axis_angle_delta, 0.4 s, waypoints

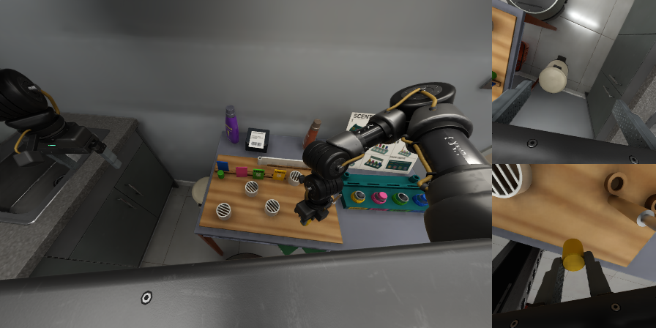R 282 -239 114, -16 -7 -98, 40 -92 0, 28. L 415 396 337, 0 0 -100, 4 100 0, 110. Base. Camera 123 -3 711, 57 -4 -82, -8 -100 0

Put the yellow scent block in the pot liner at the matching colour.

right position: 2.5 -16.0 3.4; rotation: 0.44 0.68 -0.58 0.1; gripper: 0.0
left position: 0.0 -0.2 0.1; rotation: 0.98 -0.22 -0.01 0.1
base: 0.0 0.0 0.0
